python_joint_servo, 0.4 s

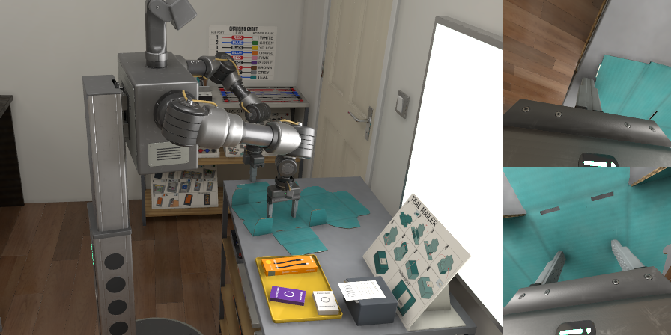R joints 75 -4 -111 70 -66 -7 73, 495 -4 815, 0 0 -100, -100 -4 0, 86. L joints 83 35 -124 92 -52 -7 -31, 495 307 816, 0 0 -100, 4 -100 0, 0. Torso joints 820. Base. Camera -245 -1581 1821, 33 84 -43, 94 -34 5
right.servo_j([1.311, -0.067, -1.944, 1.217, -1.151, -0.126, 1.269])
right.gripper.move(0.086)
left.servo_j([1.445, 0.611, -2.168, 1.603, -0.903, -0.124, -0.546])
left.gripper.move(0.000)
torso.move(0.820)
base.move(0.000, 0.000, 0.000)

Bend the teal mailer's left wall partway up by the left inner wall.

right.servo_j([1.284, -0.079, -1.960, 1.165, -1.126, -0.121, 1.234])
left.servo_j([1.427, 0.582, -2.161, 1.578, -0.901, -0.124, -0.538])
torso.move(0.819)
